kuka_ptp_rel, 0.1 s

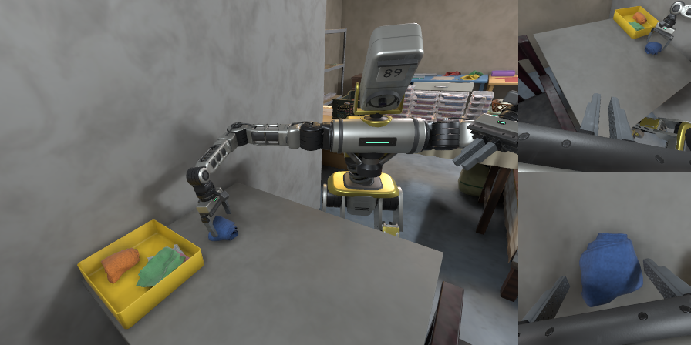R joints 83 98 -93 89 103 -87 -93, 287 -539 55, -8 22 -97, 99 -11 -11, 110. L joints 116 73 -79 125 126 -64 -9, 354 142 348, 29 -71 -64, -92 -38 0, 14. Torso joints 333. Base. Camera 982 -187 637, -86 -23 -45, -22 97 -8

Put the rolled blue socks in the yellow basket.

R: PTP_REL {A1 -0.71, A2 -0.36, A3 -0.81, A4 -0.07, A5 0.15, A6 1.55, A7 -0.07}
